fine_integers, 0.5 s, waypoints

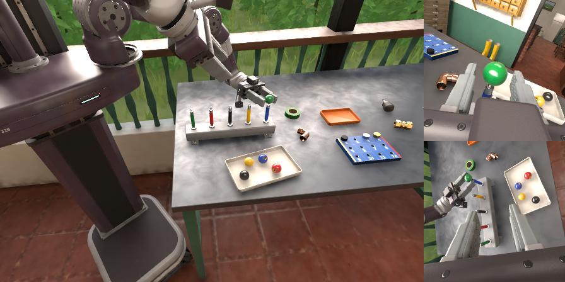R 342 310 381, 5 63 -77, 77 -52 -38, 41. L 270 596 135, 99 -15 -2, -15 -98 13, 49. Camera 682 6 588, -58 45 -68, 65 76 -4
34241,30961,38109,-22799,-10393,-4341,4141,27033,59614,13456,21154,-258,20541,4933

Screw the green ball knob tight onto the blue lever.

34243,30934,38127,-22800,-10390,-4339,4141,27497,59693,15051,24769,6422,17741,4933
